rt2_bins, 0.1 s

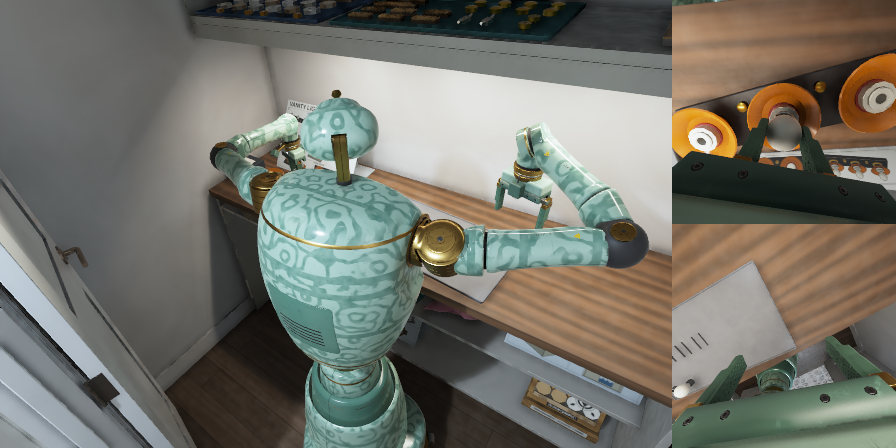R 371 -335 1087, -2 0 -100, -39 -92 1, 110. L 475 503 941, 0 -1 -100, 38 92 -1, 43. Base. Camera -541 -443 1772, 62 48 -63, 54 -83 -10

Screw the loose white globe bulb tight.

0 128 128 128 128 128 128 0 128 128 128 128 129 128 131 128 128 128
